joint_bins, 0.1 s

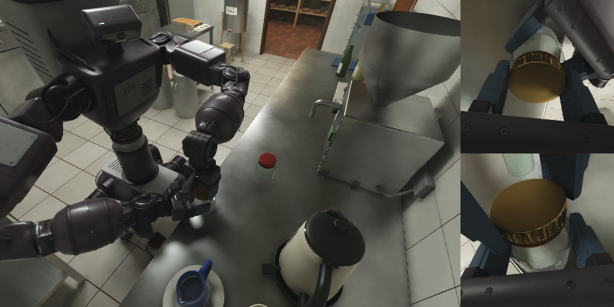R joints 37 74 -51 124 -45 -8 -72, 561 -186 47, 63 75 -21, 76 -65 0, 69. L joints 100 13 -73 78 -95 89 -10, 566 -180 95, 1 0 -100, -100 8 -1, 60. Torso joints 203. Camera 802 -522 646, -29 65 -70, 90 44 4

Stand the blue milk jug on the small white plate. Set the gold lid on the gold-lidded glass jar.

128 128 128 128 128 128 128 162 128 128 128 128 128 128 127 190 128
